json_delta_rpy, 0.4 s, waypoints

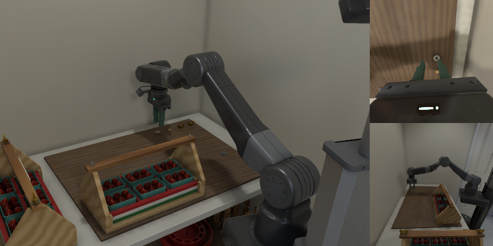R 770 180 82, -1 0 -100, 95 30 -1, 32. Base. Camera -676 552 834, 85 -29 -45, -29 -95 5

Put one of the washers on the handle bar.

{"arm": {"position": {"x": 19.9, "y": -3.0, "z": -21.2}, "rotation": {"roll": 0.1, "pitch": -0.4, "yaw": -0.1}}}
